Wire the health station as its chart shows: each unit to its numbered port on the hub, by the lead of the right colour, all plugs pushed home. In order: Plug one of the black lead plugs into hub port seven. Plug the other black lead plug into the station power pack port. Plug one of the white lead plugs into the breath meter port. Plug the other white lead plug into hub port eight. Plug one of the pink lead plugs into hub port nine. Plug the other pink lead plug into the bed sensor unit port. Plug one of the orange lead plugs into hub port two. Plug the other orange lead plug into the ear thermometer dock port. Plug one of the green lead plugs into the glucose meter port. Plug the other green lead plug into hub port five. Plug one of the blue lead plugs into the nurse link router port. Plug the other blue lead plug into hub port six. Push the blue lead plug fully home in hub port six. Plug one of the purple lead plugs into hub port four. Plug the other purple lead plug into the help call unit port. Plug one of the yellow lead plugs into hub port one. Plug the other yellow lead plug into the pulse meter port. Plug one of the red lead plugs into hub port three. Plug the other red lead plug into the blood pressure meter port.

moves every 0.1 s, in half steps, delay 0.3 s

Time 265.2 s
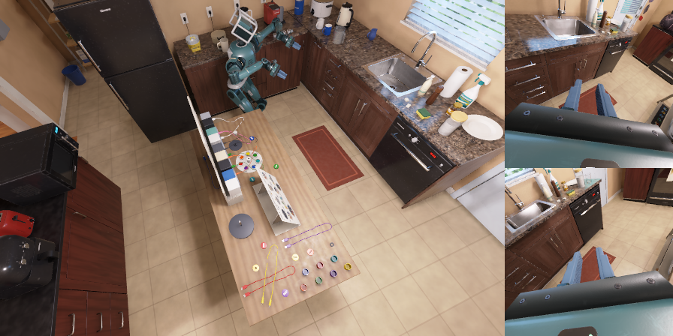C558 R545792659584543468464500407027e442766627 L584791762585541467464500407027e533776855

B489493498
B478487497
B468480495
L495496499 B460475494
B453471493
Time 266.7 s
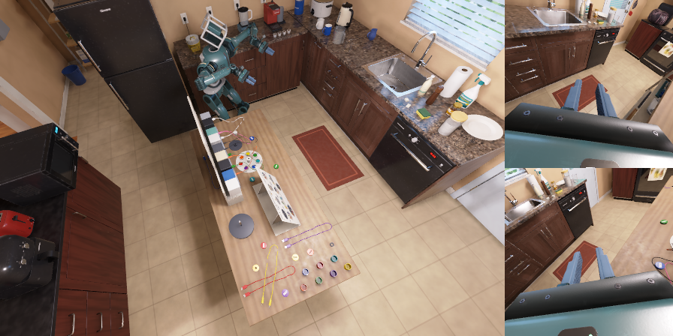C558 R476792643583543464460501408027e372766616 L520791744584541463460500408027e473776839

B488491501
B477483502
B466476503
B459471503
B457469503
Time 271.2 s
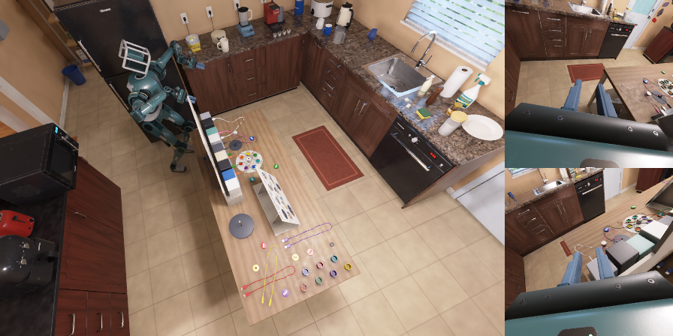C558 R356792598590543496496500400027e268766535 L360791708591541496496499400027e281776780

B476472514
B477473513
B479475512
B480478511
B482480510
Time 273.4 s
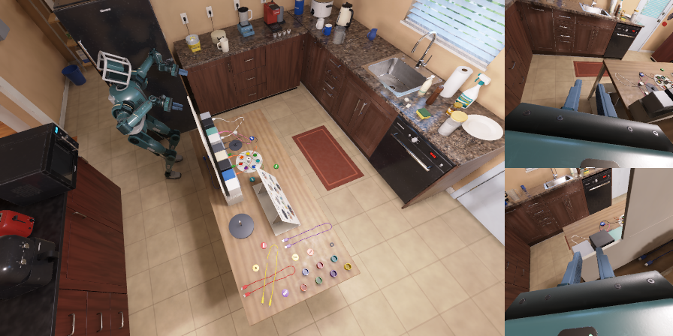C558 R335792581590543506507500400027e255766509 L327791691591541506506499400027e241776754

B499489504
B498488505
B498486506
B497484506
B497482506
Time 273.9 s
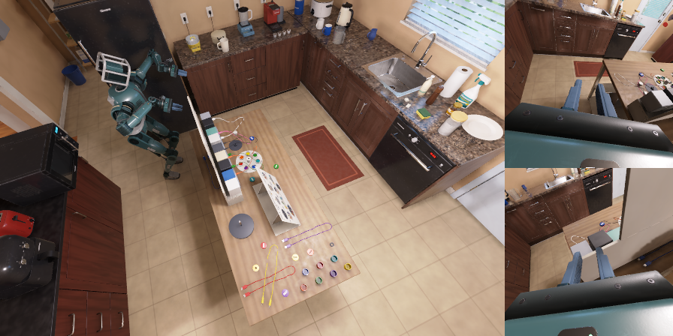C558 R335792578590543507508500400027e256766505 L326791688591541507508499400027e238776749

B497480507
B497479509
B496478509
B496476510
B496474510
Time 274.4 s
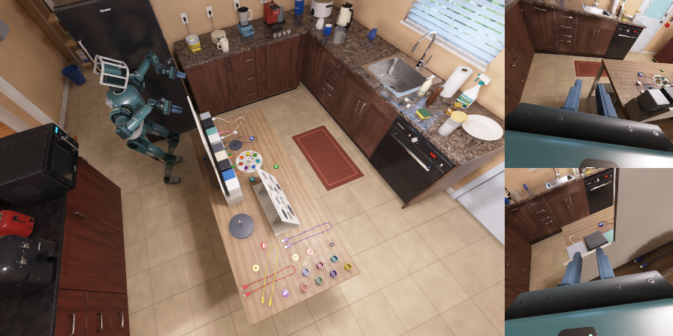C558 R335792572590543510511500401027e258766496 L323791681591541509510499401027e234776740

B496472511
B495471511
B495470512
B495468512
B495467513
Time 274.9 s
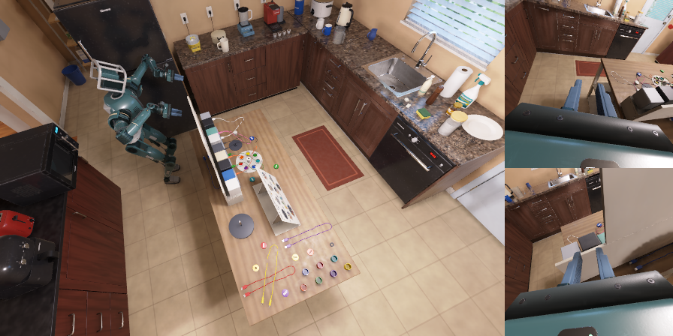C558 R336792563589543513515500401027e262766484 L320791672590541513514499401027e228776726

B495466513
B495466513
B495465514
B494464514
B494462515
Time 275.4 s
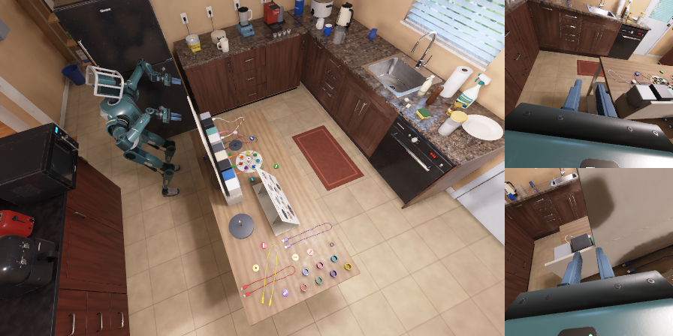C558 R338792551589543518519500402027e268766468 L316791659590541517519499402027e222776709

B494462515
B494461515
B494461515
B494461515
B494461515
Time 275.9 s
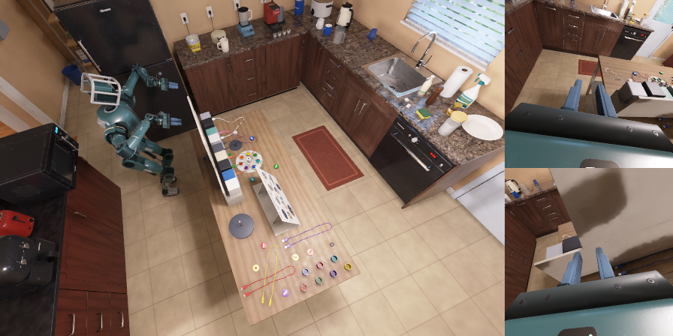C558 R341792539587543523525500403027e276766451 L312791645589541522525500403027e216776689

B494460516
B494460516
B494460516
B494461515
B494460515
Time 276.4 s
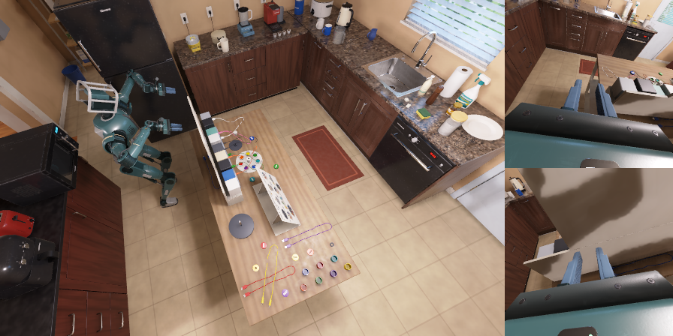C558 R344792525586543528531500405027e285766434 L310791630587541528531499405027e211776667

B494460515
B494461515
B494462515
B494462515
B494462515
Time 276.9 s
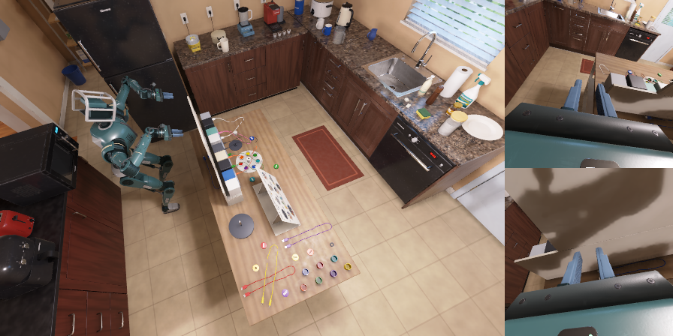C558 R349792511584543533536500407027e294766417 L308791614585541533536500407027e207776646

B494462515
B494464514
B495465513
B495466513
B495467513
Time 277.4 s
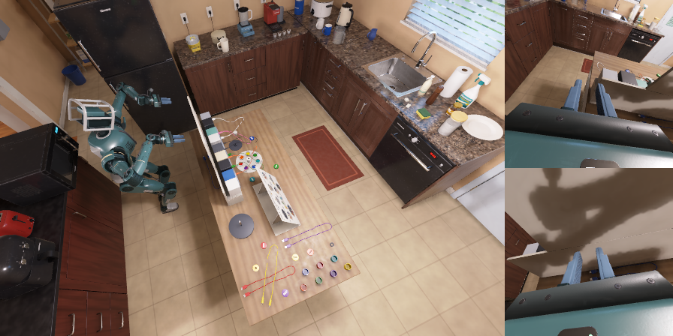C558 R353792499582543538542500409027e305766402 L307791598583541538541500409027e204776625

B495469513
B495469512
B495471511
B496472511
B496473511
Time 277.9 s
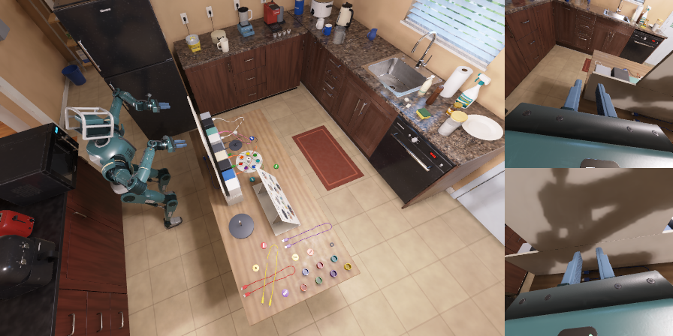C558 R358792488580543542546500411027e314766389 L307791586581541542546499411027e203776607

B496475510
B496477509
B496478508
B497479508
B497481508
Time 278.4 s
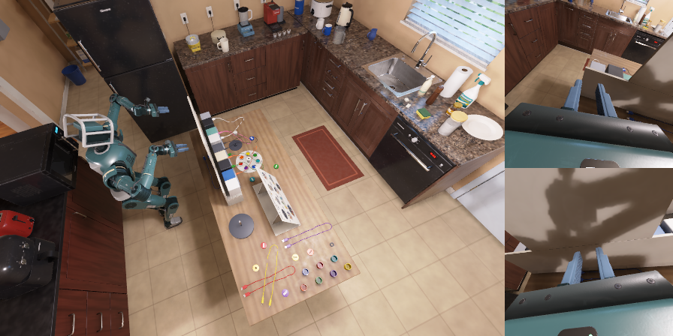C558 R363792480578543545550500413027e323766379 L307791575579541545550500413027e203776592

B497483507
B497485506
B498487505
B498488504
B499490504
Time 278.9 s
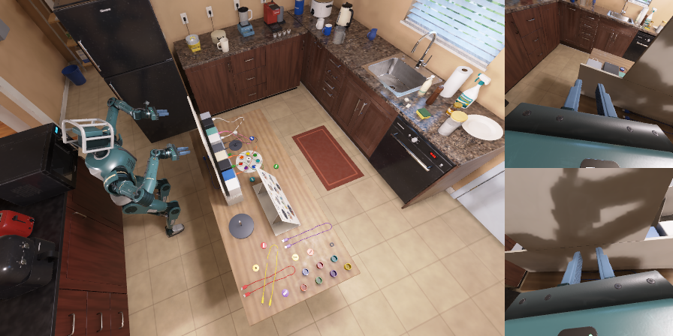C558 R366792474577543547552500415027e329766372 L308791567578541547552500415027e203776582

B499492503
B499494502
B499496502
hold
hold
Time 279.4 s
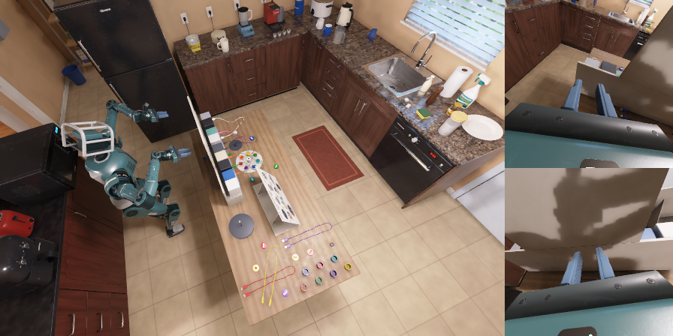C558 R368792470576543549554500416027e332766369 L308791563577541549553500415027e203776577

hold
R497510507498492501523 L500500500500500500504
R492522517498482504500
R485540530495470508500
R479556543492456510500
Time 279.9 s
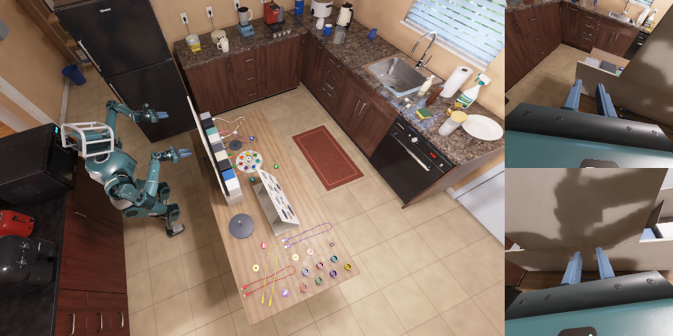C558 R368792471576543549555500416027e332767368 L308791563577541549554499416027e203776577

R476568550487448510500
R473572552487446510500e510506513
R472572550487444510500
R471570548485444509500
R471568545484446505500
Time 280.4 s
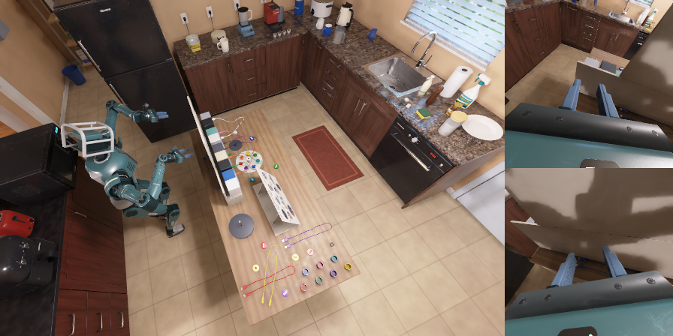C558 R363806481550553569581499442050e334771369 L308791563577541549554500416031e203776576

R475566543485448502500e529530548
R475570543485446502500
R474572542485444502500
R478572541486448499500 L502498496
R489574539489456497500 L504496491
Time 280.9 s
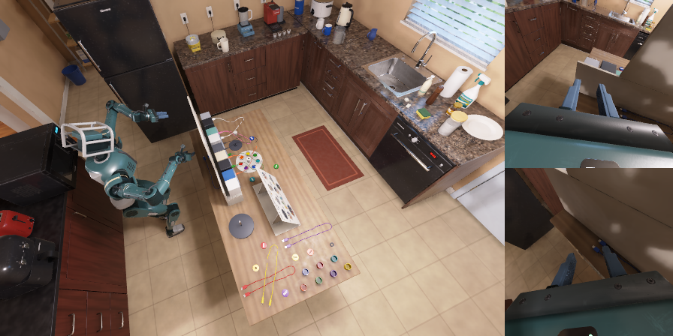C558 R355826494508566575599500490050e341776382 L308791563577541549554499416031e203776576

R509582539492466498500 L510492482501500502500
R527586537495478499500e509556565 L515488475
R540588534e503550563 L516486469498500501500
R546584530499498498500 L515484467498500501500
R539564521 L514488473
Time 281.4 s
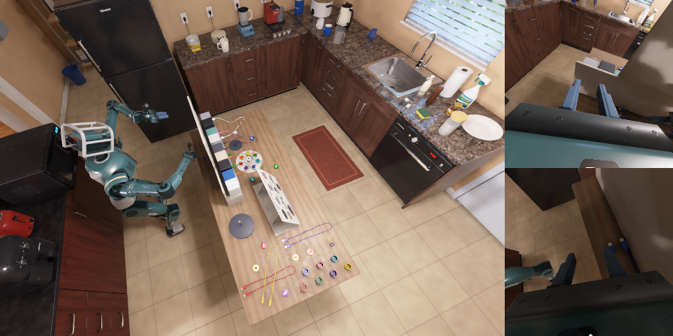C558 R354847505479574564595501530050e346793401 L310790560577541549554500416031e207774576

R524540513 L510492485
R513518506 L503494493
R504506502 L501498497
R502500499501500497500
R500500500
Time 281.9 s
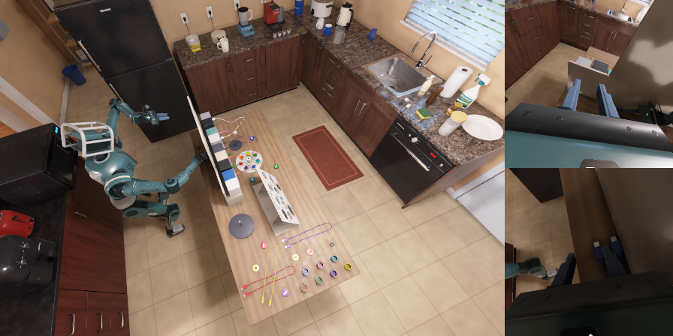C558 R363864512478574563595501533050e345803411 L313787553577542549554500416031e214770575

hold
R500508504
R502520511500502500500
R502532515
R502538515500502500500
